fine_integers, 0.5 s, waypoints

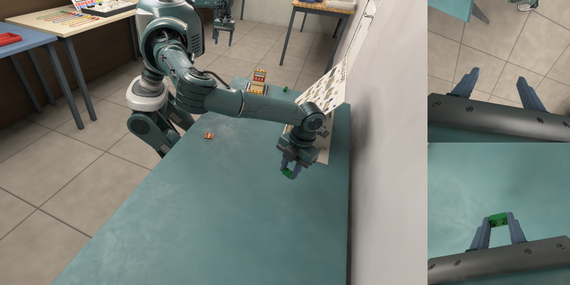R 445 -512 80, 0 -1 -100, 61 -79 1, 30. L 272 419 152, 0 1 -100, -96 28 1, 71. Base. Camera 171 -1013 632, 5 75 -66, 100 -1 5
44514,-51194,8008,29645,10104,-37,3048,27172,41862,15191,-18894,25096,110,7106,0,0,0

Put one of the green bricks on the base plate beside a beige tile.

43980,-31490,10305,30968,5192,23,2059,27181,41839,15211,-18889,25094,105,7106,-3,-14,-1
